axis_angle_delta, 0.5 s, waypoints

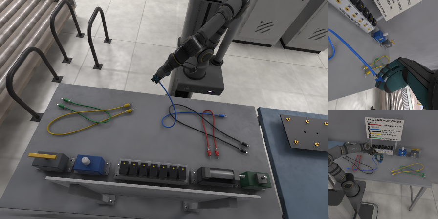R 314 -223 218, -26 -26 -93, 70 -71 0, 10, tips 12 28 104, 19 50 105, 5 51 105. Base. Camera 844 -225 825, -52 6 -85, -7 99 11

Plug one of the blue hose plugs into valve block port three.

position: 0.0 -0.1 0.0; rotation: 0.98 0.12 -0.13 0.1; gripper: 0.0; thumb: 0.2 1.8 -0.7; index: -0.2 -1.1 -0.4; middle: -0.1 -0.8 -0.4
base: 3.3 -10.8 -0.1
